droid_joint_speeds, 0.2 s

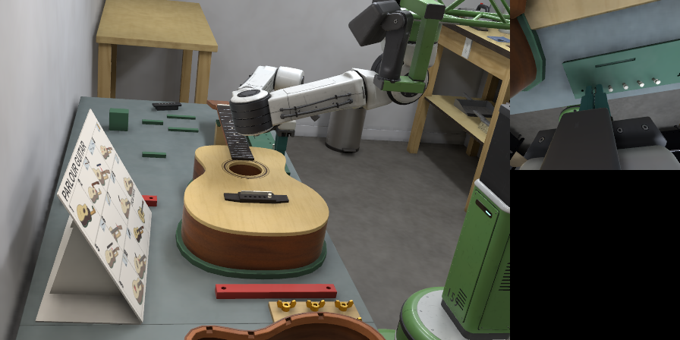R joints -10 74 98 122 -72 -91 -113, 530 -267 913, 0 0 -100, 0 -100 0, 7. Torso joints 446. Base. Camera 969 1391 1624, -20 -89 -41, -98 16 12

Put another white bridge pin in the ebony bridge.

[-0.26, 0.31, -0.30, 0.21, -0.43, -0.12, 0.11, 1.00, 0.002, 0.000, 0.000, 0.00]
